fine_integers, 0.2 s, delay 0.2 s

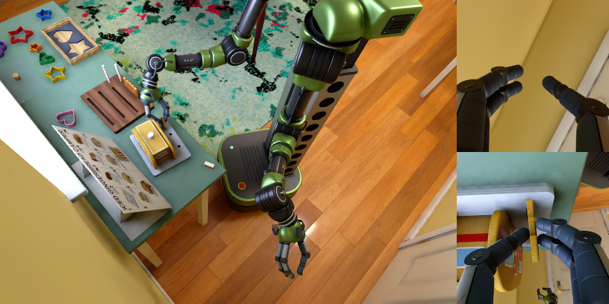R 537 -32 820, -23 56 -80, -91 -41 -3, 7, tips 0 -12 145, 12 12 146, -12 12 147. L 207 695 969, 14 92 -36, -93 0 -36, 24, tips 0 21 145, 12 -20 147, -12 -20 147. Base. Camera 493 748 1927, -17 -45 -88, -97 22 7
53720,-3235,81976,-22481,14433,7330,722,0,-1233,14502,1151,1209,14640,-1151,1189,14654,20676,69533,96939,-15819,12327,6727,2362,0,2056,14510,1151,-2004,14672,-1151,-2029,14695,0,0,0

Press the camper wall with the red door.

53715,-3216,81914,-22486,14433,7330,1391,0,-1650,14487,1152,1509,14640,-1151,1425,14662,20678,69534,96934,-15810,12321,6731,2338,0,2062,14506,1151,-1969,14663,-1152,-2039,14690,5,-11,1
